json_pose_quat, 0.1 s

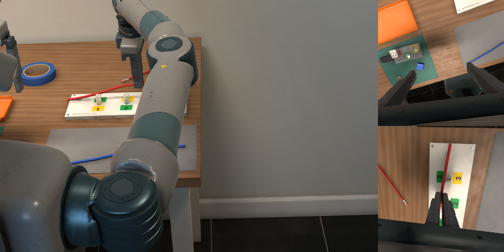R 822 -37 922, 12 3 -99, -99 -9 -12, 6. L 551 246 1055, 0 0 -100, 0 -100 0, 128. Camera -648 -520 1808, 81 19 -56, 19 -98 -5
{"right": {"position": [0.822, -0.037, 0.922], "rotation": [0.053, -0.737, 0.673, -0.034], "gripper": 0.006}, "left": {"position": [0.551, 0.246, 1.055], "rotation": [0.000, 1.000, 0.000, -0.001], "gripper": 0.128}}

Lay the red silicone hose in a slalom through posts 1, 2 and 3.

{"right": {"position": [0.813, -0.040, 0.922], "rotation": [0.035, -0.839, 0.542, -0.029], "gripper": 0.000}, "left": {"rotation": [0.000, 1.000, 0.000, 0.000]}}
